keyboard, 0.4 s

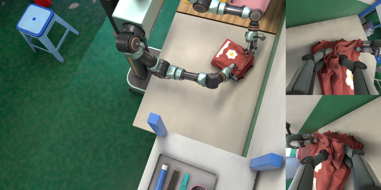R 306 1600 633, 67 57 47, -12 72 -69, 2, tips 0 -10 144, 12 9 146, -12 10 146. L 385 1601 727, -14 67 -73, -71 -58 -39, 3, tips 0 10 144, 12 -9 145, -12 -10 146. Base. Camera 1695, -15 94 30, 99 16 0

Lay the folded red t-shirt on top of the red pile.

R> d1 f1 j1 x2 L> d1 f1 i1 j1 x3
